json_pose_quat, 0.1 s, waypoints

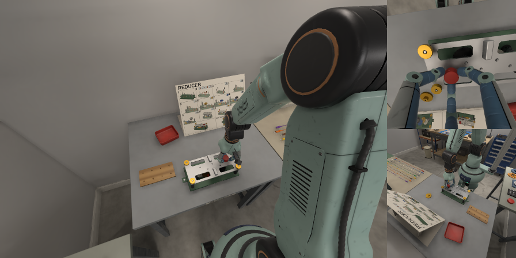R 374 -15 92, 0 0 -100, 48 88 0, 29, tips 0 -23 147, 19 11 147, -19 11 147. Base. Camera 46 197 715, 65 -11 -76, -17 -99 0
{"arm": {"position": [0.374, -0.015, 0.092], "rotation": [0.001, -0.248, -0.969, 0.002], "gripper": 0.029, "thumb": [0.000, -0.023, 0.147], "index": [0.019, 0.011, 0.147], "middle": [-0.019, 0.011, 0.147]}, "base": [0.000, 0.000, 0.000]}

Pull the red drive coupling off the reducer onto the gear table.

{"arm": {"rotation": [-0.003, -0.245, -0.970, 0.001], "gripper": 0.012, "thumb": [0.000, -0.019, 0.147], "index": [0.015, 0.008, 0.147], "middle": [-0.015, 0.008, 0.147]}}
